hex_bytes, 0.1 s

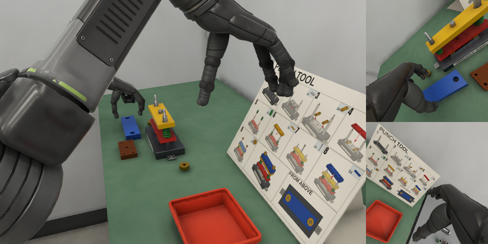R 74 155 450, 0 100 0, 96 0 27, 96, tips 15 -12 123, 21 106 124, 4 106 125, -13 107 122, -28 104 102. L -226 415 1060, 0 100 0, -96 0 -26, 68, tips 15 -6 125, 24 -88 126, 7 -88 126, -10 -40 66, -22 -40 59. Base. Camera 483, -3 40 92, 100 7 0

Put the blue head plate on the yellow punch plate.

8008008008008008000008008008008008008008008008008008008008008008008067FF84B8008008004C6800800800800800800800800800800800800800800800800800800
